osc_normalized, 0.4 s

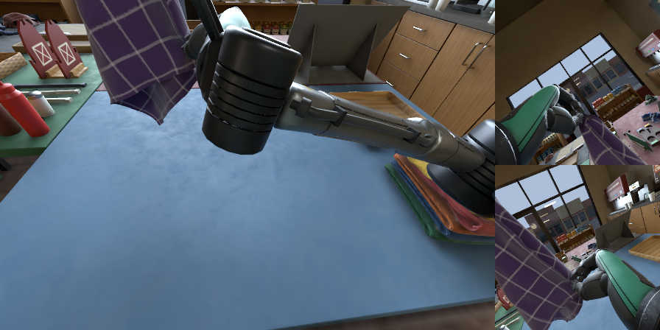R 549 35 282, 70 63 -34, 71 -66 24, 0, tips 14 43 122, 21 53 125, 4 53 124, -13 49 122, -28 51 110. L 599 137 576, 79 -17 -59, -58 11 -80, 0, tips 16 -45 122, 21 -56 125, 4 -55 124, -12 -52 122, -28 -53 109. Base. Head -6 30. Camera 205 -9 378, 70 -9 -71, -10 -99 3

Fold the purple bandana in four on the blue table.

[-0.004, -0.259, 0.127, -0.278, -0.046, 0.010, 1.00, 0.001, 0.010, 0.001, -0.001, -0.007, 0.001, 0.000, 0.000, 0.000, 0.000, 0.000, 0.000, 0.000, -0.006, 0.000, -0.012, 0.087, -0.058, 0.001, 0.011, 0.019, 0.99, 0.000, 0.000, 0.000, 0.000, 0.000, 0.000, 0.000, 0.000, 0.000, 0.000, 0.000, 0.000, 0.000, 0.000, 0.000, 0.000, 0.000, 0.000, 0.000, 0.000]
